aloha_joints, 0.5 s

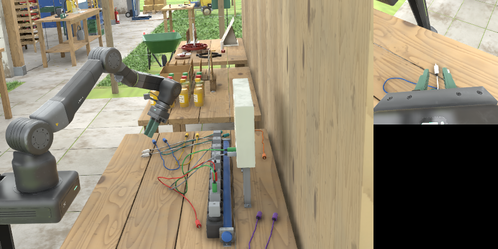R joints -58 71 39 14 102 -154, 380 502 104, -48 -31 -82, -52 85 -2, 33. Torso joints 503. Base. Camera 742 -1509 794, -9 95 -31, 100 7 -7
[-1.017, 1.237, 0.675, 0.252, 1.782, -2.687, 0.30, 0.503, 0.000, 0.000, 0.000]

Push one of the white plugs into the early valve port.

[-1.017, 1.274, 0.664, 0.251, 1.762, -2.724, 0.30, 0.503, 0.000, 0.000, 0.000]
